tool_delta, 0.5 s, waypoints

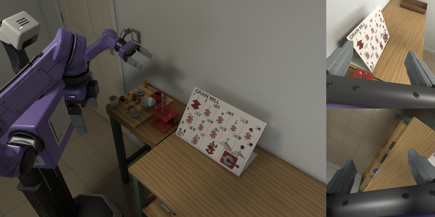R -216 484 525, 0 100 0, 7 0 100, 94. L -93 633 1084, 84 37 -41, -45 3 -89, 94. Base. Camera 1085, 0 66 75, 100 1 0

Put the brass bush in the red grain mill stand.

R500500500 L354386476550470471500 B500500500
